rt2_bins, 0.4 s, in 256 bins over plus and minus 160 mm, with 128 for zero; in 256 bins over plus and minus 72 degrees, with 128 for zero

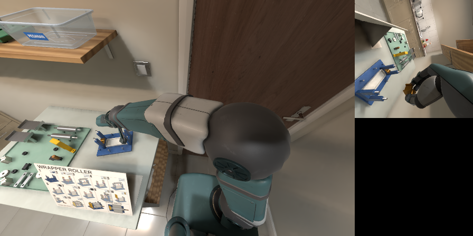R 268 566 319, 47 18 -86, -20 98 10, 17, tips 15 32 124, 22 63 125, 4 66 125. Base. Camera 13 189 803, 59 13 -80, 21 -98 0

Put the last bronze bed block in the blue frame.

0 128 127 128 128 128 128 247 128 128 128 128 128 128 128 128 128 170 130 139
